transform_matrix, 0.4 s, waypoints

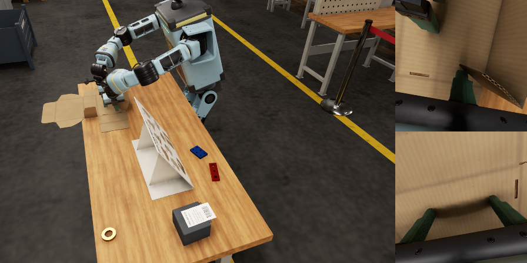R 534 -4 815, 1 0 -100, 0 -100 0, 103. L 474 126 826, -9 -27 -96, -100 3 8, 0. Base. Camera 532 1650 1810, -28 -74 -62, -94 33 3
right matrix: 1.000 0.000 0.005 0.534 0.000 -1.000 -0.004 -0.004 0.005 0.004 -1.000 0.815; gripper: 0.103
left matrix: -0.008 -0.996 -0.086 0.474 -0.963 0.031 -0.267 0.126 0.269 0.080 -0.960 0.826; gripper: 0.000
base: 0.000 0.000 0.000

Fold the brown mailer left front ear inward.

right matrix: 1.000 0.007 -0.006 0.530 0.007 -0.998 -0.058 -0.007 -0.007 0.058 -0.998 0.796; gripper: 0.104
left matrix: -0.006 -0.978 -0.210 0.450 -0.962 0.063 -0.266 0.102 0.273 0.200 -0.941 0.842
